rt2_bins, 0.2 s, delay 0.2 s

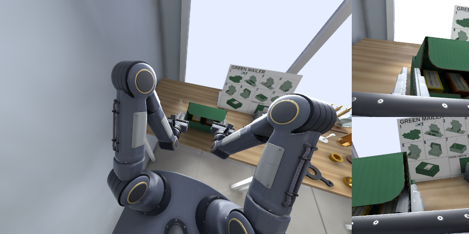R 531 -106 891, 99 -2 -16, -3 -100 -3, 2. L 473 130 907, 97 0 -23, 0 -100 3, 12. Base. Camera 44 24 1446, 58 20 -79, 32 -95 0

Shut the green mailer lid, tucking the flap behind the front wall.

0 128 128 128 128 128 128 255 143 132 137 130 161 109 254 128 128 128
